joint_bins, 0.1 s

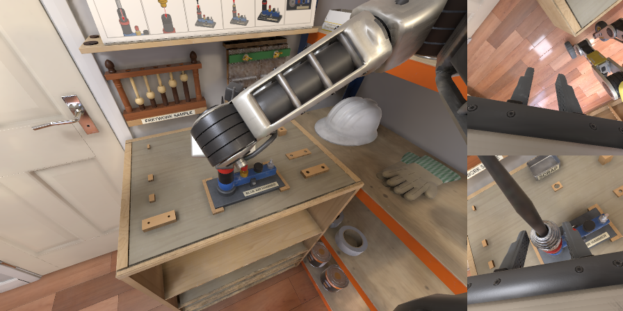R joints 113 20 -114 126 -123 84 121, 438 -71 186, 70 -12 -71, -17 -98 -1, 53. L joints 125 79 -105 128 107 -101 4, 311 309 239, 0 0 -100, -71 -70 0, 35. Torso joints 473. Base. Head -13 44. Camera 120 -19 470, 70 -16 -69, -23 -97 0

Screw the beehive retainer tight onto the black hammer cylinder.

131 147 121 135 116 99 98 123 128 128 128 128 128 128 128 81 128 128 128 128 128 128
